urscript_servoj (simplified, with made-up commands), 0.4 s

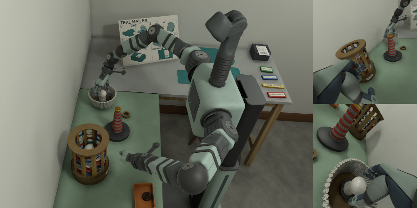R joints 97 59 35 68 5 -35 -106, 512 -419 101, 1 -1 -100, 64 77 0, 67, tips 13 -1 104, 17 76 106, 3 80 105, -10 80 102. L joints 124 53 24 132 4 10 -51, 383 121 210, -21 -40 -89, -89 46 0, 31, tips 13 -10 91, 13 -70 91, 5 -36 62, -8 -34 55. Torso joints 825. Base. Camera 495 928 1368, -16 -69 -70, -99 11 11
right: servoj([1.6877, 1.0302, 0.6045, 1.1903, 0.0865, -0.6193, -1.8505])
right: rq_move(43)
right: set_thumb([0.013, -0.001, 0.104])
right: set_index([0.017, 0.076, 0.106])
right: set_middle([0.003, 0.080, 0.105])
right: set_ring([-0.010, 0.080, 0.102])
left: servoj([2.1717, 0.9276, 0.4193, 2.3070, 0.0714, 0.1698, -0.8847])
left: rq_move(158)
left: set_thumb([0.013, -0.010, 0.091])
left: set_index([0.013, -0.070, 0.091])
left: set_middle([0.005, -0.036, 0.062])
left: set_ring([-0.008, -0.034, 0.055])
set_torso([0.825])
set_base([0.000, 0.000, 0.0000])

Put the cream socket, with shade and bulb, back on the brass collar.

right: servoj([1.5276, 0.9783, 0.6501, 1.0859, -0.0128, -0.6197, -1.8212])
right: rq_move(106)
right: set_thumb([0.013, 0.009, 0.104])
right: set_index([0.017, 0.069, 0.105])
right: set_middle([0.003, 0.069, 0.105])
right: set_ring([-0.010, 0.070, 0.102])
left: servoj([2.1719, 0.9283, 0.4189, 2.3080, 0.0712, 0.1705, -0.8856])
left: rq_move(157)
left: set_thumb([0.013, -0.009, 0.091])
set_base([0.000, 0.000, 0.0004])
